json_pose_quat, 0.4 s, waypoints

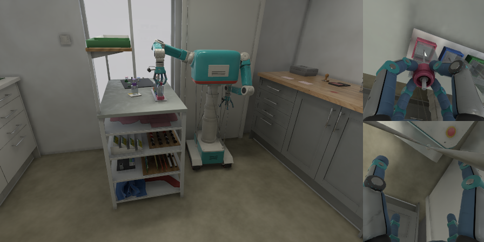R 130 -214 579, -1 0 -100, 98 -21 -1, 126, tips 0 -73 123, 72 0 123, 0 72 123, -72 0 123. L -392 533 982, 0 0 -100, 33 94 0, 30, tips 0 21 123, 21 0 122, 0 -22 123, -23 0 122. Base. Camera -1876 575 1356, 90 -13 -42, -13 -99 2
{"right": {"position": [0.130, -0.214, 0.579], "rotation": [0.001, -0.778, -0.629, 0.004], "gripper": 0.126, "thumb": [0.000, -0.073, 0.123], "index": [0.072, 0.000, 0.123], "middle": [0.000, 0.072, 0.123], "ring": [-0.072, 0.000, 0.123]}, "left": {"position": [-0.392, 0.533, 0.982], "rotation": [0.000, -0.170, -0.986, 0.000], "gripper": 0.030, "thumb": [0.000, 0.021, 0.123], "index": [0.021, 0.000, 0.122], "middle": [0.000, -0.022, 0.123], "ring": [-0.023, 0.000, 0.122]}, "base": [0.000, 0.000, 0.000]}

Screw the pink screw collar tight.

{"left": {"position": [-0.391, 0.533, 0.994], "rotation": [0.000, -0.172, -0.985, 0.002], "gripper": 0.047, "thumb": [0.000, 0.031, 0.123], "index": [0.030, 0.000, 0.122], "middle": [0.000, -0.030, 0.123], "ring": [-0.030, 0.000, 0.122]}}
